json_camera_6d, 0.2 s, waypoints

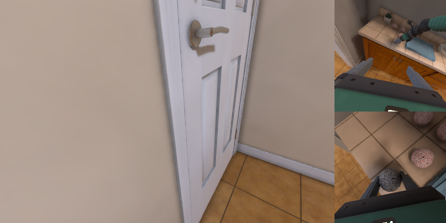R -554 -1617 3201, -6 63 77, 91 -28 30, 63. L -818 -1641 2869, 50 27 82, 85 3 -53, 110. Base. Camera 929, -12 -88 -46
{"right": {"position": [-0.554, -1.617, 3.201], "rotation": [-0.403, -0.724, 0.560, 0.913, -0.277, 0.300], "gripper": 0.063}, "left": {"position": [-0.818, -1.641, 2.869], "rotation": [0.168, -0.961, 0.219, 0.850, 0.028, -0.526], "gripper": 0.110}, "base": [0.000, 0.000, 0.000]}

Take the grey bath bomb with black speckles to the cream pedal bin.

{"right": {"position": [-0.551, -1.650, 3.165], "rotation": [-0.404, -0.723, 0.561, 0.913, -0.277, 0.300], "gripper": 0.058}, "left": {"position": [-0.818, -1.641, 2.868], "rotation": [0.169, -0.961, 0.217, 0.850, 0.030, -0.526], "gripper": 0.110}, "base": [0.000, 0.000, 0.000]}
